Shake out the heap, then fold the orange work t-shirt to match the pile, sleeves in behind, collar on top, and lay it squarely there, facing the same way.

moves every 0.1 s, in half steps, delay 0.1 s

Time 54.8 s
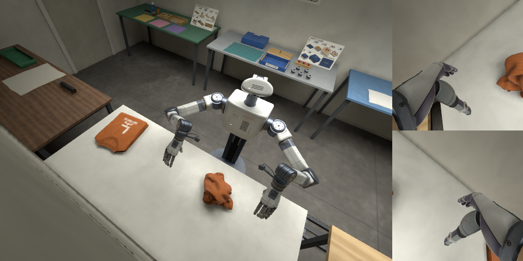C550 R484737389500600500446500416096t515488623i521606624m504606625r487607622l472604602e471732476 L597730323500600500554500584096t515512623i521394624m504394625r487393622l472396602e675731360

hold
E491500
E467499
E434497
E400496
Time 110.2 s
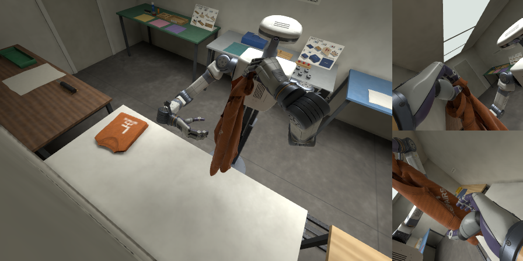C550 R521667395599500516516500401070t515504624i521589625m504589625r488590622l472591608e492700484 L551581380467561572526579445000t515456622i522443626m505443626r488451621l473449609e613632360

R558500505
R555498504
R548500503
R539498503
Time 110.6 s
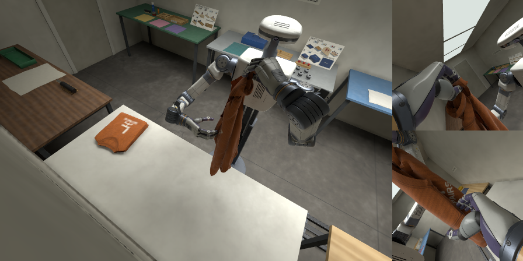C550 R533666396599500516516500401070t515504624i521589625m504589625r488590622l472591608e495703486 L551581380467561572526579445000t515456622i522443626m505443626r488451621l473449609e613632360

R523500502
hold
R500500500
hold
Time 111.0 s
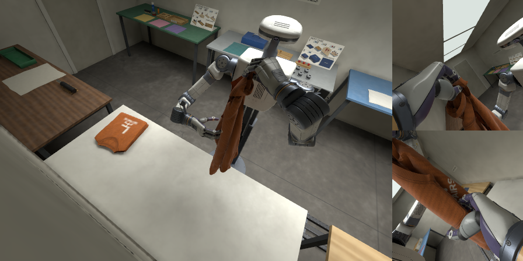C550 R538666397599500516516500401070t515504624i521589625m504589625r488590622l472591608e497704487 L551581380467561572526579445000t515456622i522443626m505443626r488451621l473449609e613632360

hold
hold
hold
hold
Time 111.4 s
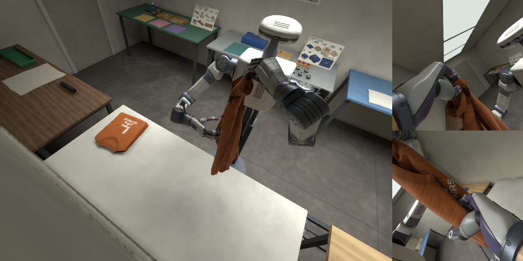C550 R538666397599500516516500401070t515504624i521589625m504589625r488590622l472591608e496704487 L551581380467561572526579445000t515456622i522443626m505443626r488451621l473449609e613632360

hold
hold
hold
hold
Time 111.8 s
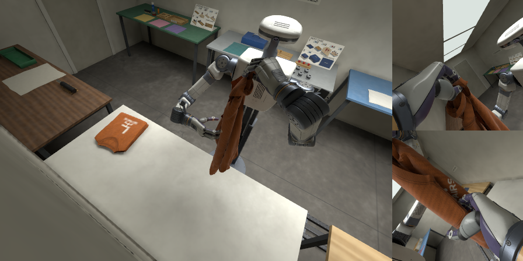C550 R538666397599500516516500401070t515504624i521589625m504589625r488590622l472591608e496704487 L551581380467561572526579445000t515456622i522443626m505443626r488451621l473449609e613632360

hold
hold
hold
hold
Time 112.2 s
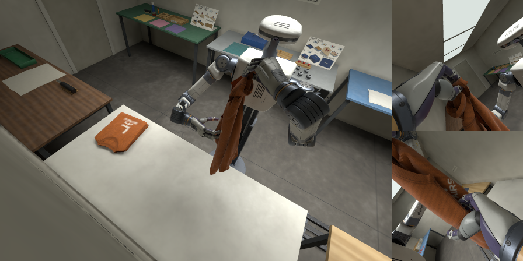C550 R538666397599500516516500401070t515504624i521589625m504589625r488590622l472591608e496704487 L551581380467561572526579445000t515456622i522443626m505443626r488451621l473449609e613632360

hold
hold
hold
hold
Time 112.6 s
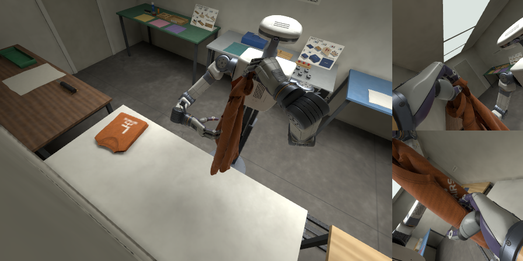C550 R538666397599500516516500401070t515504624i521589625m504589625r488590622l472591608e496704487 L551581380467561572526579445000t515456622i522443626m505443626r488451621l473449609e613632360

hold
hold
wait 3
R503500501t500506500i500494500m500495500r500495500l500496501
R504500500l500495501
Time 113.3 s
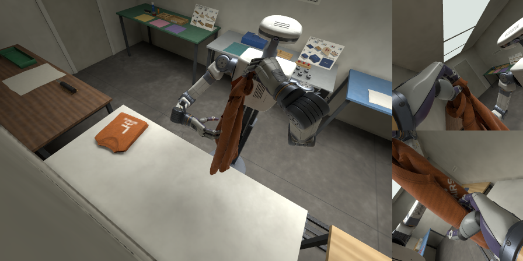C550 R538666397599500516516500401070t515504624i521589625m504589625r488590622l472591608e496704487 L551581380467561572526579445000t515456622i522443626m505443626r488451621l473449609e613632360

R506500499t500506500i500494500m500495500r500495500l500495500
R506500499t500505500i500494500m500495500r500495500l500496500
R506500499t500505500i500494500m500495500r500495500l500496500
R506500499t500504500i500495500m500495500r500495500l500495500
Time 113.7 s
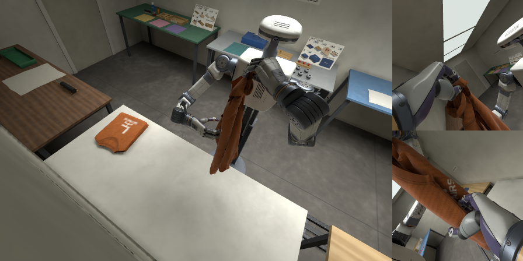C550 R539666397599500516516500401056t515511624i521582625m504583625r488583622l473585609e497705486 L551581380467561572526579445000t515456622i522443626m505443626r488451621l473449609e613632360

Rt500504500i500495500m500495500r500495500l500496500
Rt500504500i500495500m500495500r500495500l500496500
Rt500504500i500496500m500495500r500495500l500496500
Rt500504500i500496500m500495500r500495500l500496500
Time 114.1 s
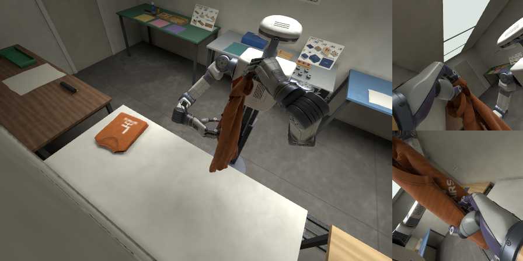C550 R540666397599500516516500401044t515516624i521575625m504576625r488577622l473579609e497705486 L551581380467561572526579445000t515456622i522443626m505443626r488451621l473449609e613632360

Rt500504500i500496500m500495500r500495500l500496500
Rt500504500i500496500m500495500r500495500l500495500
Rt500504500i500496500m500495500r500495500l500495500
Rt500504500i500496500m500495500r500495500l500495500
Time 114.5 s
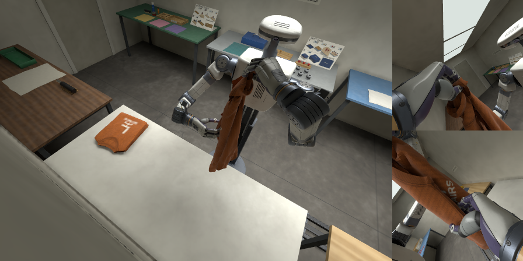C550 R539666397599500516516500401034t515521624i521570625m504570625r488571622l472573609e497705486 L551581380467561572526579445000t515456622i522443626m505443626r488451621l473449609e613632360

Rt500504500i500496500m500495500r500495500l500495500
Rt500504500i500496500m500495500r500495500l500495500
Rt500504500i500496500m500495500r500495500l500495500
Rt500504500i500496500m500495500r500495500l500494500
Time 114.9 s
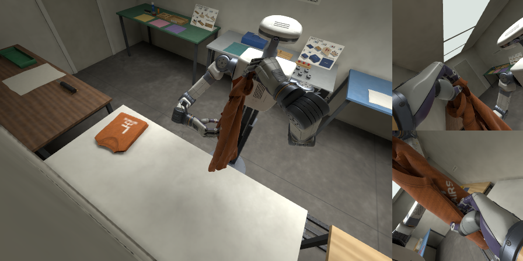C550 R539666397599500516516500401023t515526624i521565625m504564626r488564622l472567609e497705486 L551581380467561572526579445000t515456622i522443626m505443626r488451621l473449609e613632360

Rt500504500i500496500m500494500r500495500l500494500
Rt500504500i500496500m500494500r500495500l500494500
Rt500504500i500496500m500494499r500495500l500494500
Rt500504500i500496500m500494499r500494500l500494500
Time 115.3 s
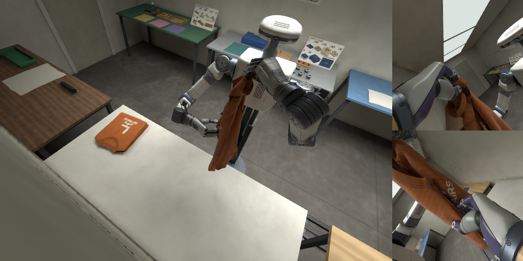C550 R539666397599500516516500401013t515531624i521560625m504556626r488558622l472559609e497705486 L551581380467561572526579445000t515456622i522443626m505443626r488451621l473449609e613632360

Rt499505500i500496500m500495500r500494500l501494500
Rt499505500i500495500m500496500r500494500l501494500
Rt500505500i500495500m500495500r500495500l500495500
Rt500505500i500495500
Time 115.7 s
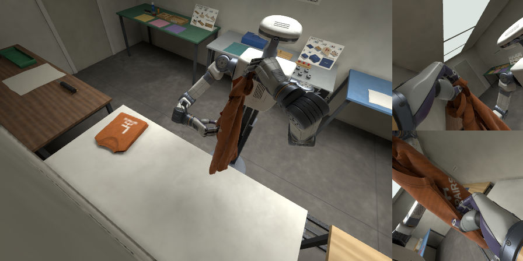C550 R539666397599500516516500401002t515536624i521555625m504550625r488550622l472552610e497705486 L551581380467561572526579445000t515456622i522443626m505443626r488451621l473449609e613632360

Rt500507500i500494499
Rt500508499i500494498
Rt501511497i500494498m500496498
Rt503526489i498487494m501492495
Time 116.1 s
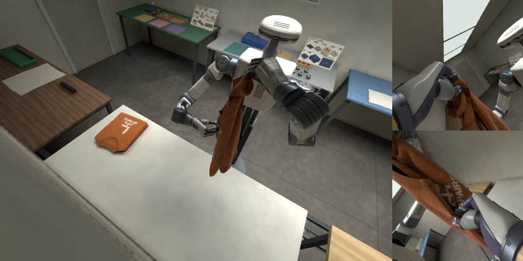C550 R539666397599500516516500401000t515536626i521551626m504549627r488547622l472549610e497705486 L551581380467561572526579445000t515456622i522443626m505443626r488451621l473449609e613632360

Rt505538480i497479490m501488493
Rt506542476i498477488m501487492
Rt506541477
hold
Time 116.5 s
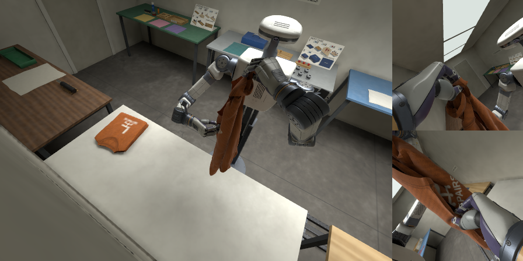C550 R539666397599500516516500401000t515538625i521551626m507550626r488547622l472549610e497705486 L551581380467561572526579445000t515456622i522443626m505443626r488451621l473449609e613632360

hold
hold
hold
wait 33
R493486503497504508500i497476488 L506506495503498496500
